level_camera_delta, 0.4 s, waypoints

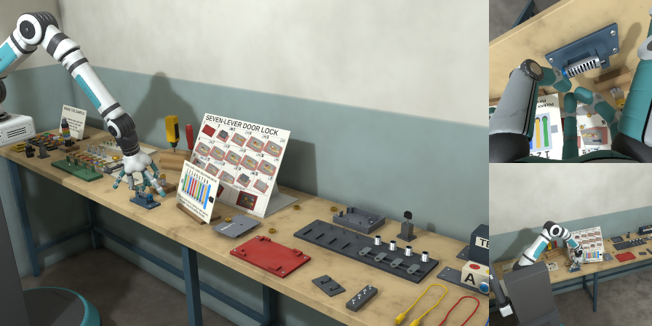R -377 678 1615, 18 97 19, 50 -25 83, 8, tips 0 -12 133, 112 -37 129, 8 10 133, -7 10 132, -113 -36 129. Base. Camera 750, -2 35 94, 100 5 0

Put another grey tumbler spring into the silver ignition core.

R469478640499520507501t500500500i500500500m500499500r500500500l499500500
